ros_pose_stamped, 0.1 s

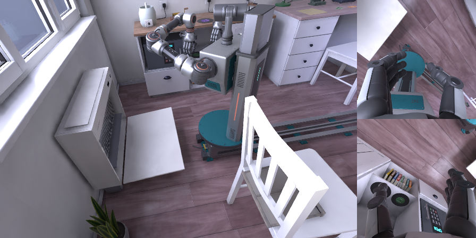R 404 -518 749, 0 0 -100, 0 100 0, 126, tips 0 -75 145, 23 74 147, 0 74 147, -23 74 147. L 383 -74 785, 0 0 -100, 0 -100 0, 44, tips 0 32 145, 23 -30 147, 0 -30 147, -23 -30 147. Base. Camera -482 1072 1376, 51 -54 -67, -77 -63 -8
right_pose: {position: {x: 0.4036, y: -0.5180, z: 0.7490}, orientation: {x: -0.001, y: 1.000, z: 0.000, w: 0.000}}
right_gripper: {position: 0.1261}
right_thumb: {thumb_x: 0.0000, thumb_y: -0.0753, thumb_z: 0.1451}
right_index: {index_x: 0.0230, index_y: 0.0736, index_z: 0.1467}
right_middle: {middle_x: 0.0000, middle_y: 0.0736, middle_z: 0.1467}
right_ring: {ring_x: -0.0230, ring_y: 0.0736, ring_z: 0.1467}
left_pose: {position: {x: 0.3828, y: -0.0744, z: 0.7847}, orientation: {x: 1.000, y: 0.000, z: 0.000, w: 0.000}}
left_gripper: {position: 0.0441}
left_thumb: {thumb_x: 0.0000, thumb_y: 0.0322, thumb_z: 0.1451}
left_index: {index_x: 0.0230, index_y: -0.0297, index_z: 0.1466}
left_middle: {middle_x: 0.0000, middle_y: -0.0297, middle_z: 0.1466}
left_ring: {ring_x: -0.0230, ring_y: -0.0297, ring_z: 0.1466}
base: {forward: 0.0000, left: 0.0000, turn_left: 0.000}

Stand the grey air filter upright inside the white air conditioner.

right_pose: {position: {x: 0.4036, y: -0.5180, z: 0.7425}, orientation: {x: -0.001, y: 1.000, z: 0.000, w: 0.000}}
left_pose: {position: {x: 0.3828, y: -0.0745, z: 0.7782}, orientation: {x: 1.000, y: 0.000, z: 0.000, w: 0.000}}
left_gripper: {position: 0.0443}
left_thumb: {thumb_x: 0.0000, thumb_y: 0.0325, thumb_z: 0.1453}
left_index: {index_x: 0.0230, index_y: -0.0300, index_z: 0.1470}
left_middle: {middle_x: 0.0000, middle_y: -0.0300, middle_z: 0.1470}
left_ring: {ring_x: -0.0230, ring_y: -0.0300, ring_z: 0.1470}
base: {forward: 0.0001, left: 0.0001, turn_left: 0.000}
